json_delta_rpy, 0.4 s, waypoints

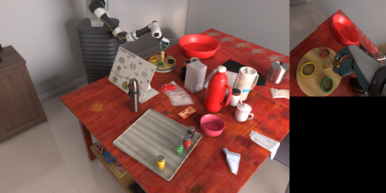R 598 -298 172, 0 -1 -100, 72 69 0, 23, tips 15 28 124, 24 66 126, 6 66 126, -10 40 64, -21 39 58. Base. Camera 538 -2105 1124, -4 77 -64, 100 5 0

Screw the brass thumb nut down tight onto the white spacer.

{"arm": {"position": {"x": 0.3, "y": 0.4, "z": -0.6}, "rotation": {"roll": 0.4, "pitch": -0.1, "yaw": -52.3}, "grip": 0.09, "thumb": {"thumb_x": 0.7, "thumb_y": 10.0, "thumb_z": -2.4}, "index": {"index_x": -0.9, "index_y": -7.0, "index_z": -2.2}, "middle": {"middle_x": -0.1, "middle_y": -7.9, "middle_z": -2.9}, "ring": {"ring_x": 0.0, "ring_y": -0.1, "ring_z": -4.4}, "little": {"little_x": 1.2, "little_y": 0.0, "little_z": -2.9}}, "base": {"forward": -0.1, "left": -0.1, "turn_left": 0.0}}
